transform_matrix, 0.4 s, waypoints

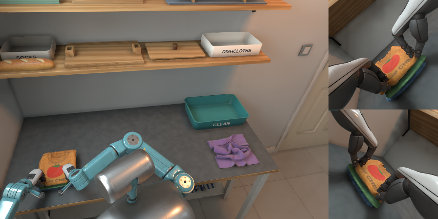R 547 150 868, 26 4 -96, 96 -4 26, 0, tips 16 36 126, 21 51 126, 2 51 126. L 593 265 867, 20 -17 -96, -83 50 -26, 1, tips 17 -38 126, 22 -54 126, 5 -54 125. Base. Camera -271 249 1950, 59 -49 -64, -59 -81 7
right matrix: 0.027 0.965 0.261 0.547 0.998 -0.040 0.044 0.150 0.053 0.260 -0.964 0.868; gripper: 0.000; thumb: 0.016 0.036 0.126; index: 0.021 0.051 0.126; middle: 0.002 0.051 0.126
left matrix: -0.524 -0.827 0.203 0.593 -0.851 0.498 -0.169 0.265 0.039 -0.261 -0.964 0.867; gripper: 0.001; thumb: 0.017 -0.038 0.126; index: 0.022 -0.054 0.126; middle: 0.005 -0.054 0.125
base: 0.000 0.000 0.000

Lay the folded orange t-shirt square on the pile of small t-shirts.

right matrix: 0.027 0.965 0.260 0.542 0.998 -0.040 0.044 0.150 0.053 0.259 -0.965 0.868; gripper: 0.002; thumb: 0.015 0.034 0.123; index: 0.021 0.060 0.125; middle: 0.004 0.061 0.125
left matrix: -0.524 -0.827 0.202 0.590 -0.851 0.498 -0.169 0.267 0.039 -0.260 -0.965 0.867; gripper: 0.005; thumb: 0.016 -0.035 0.123; index: 0.021 -0.063 0.126; middle: 0.005 -0.064 0.125
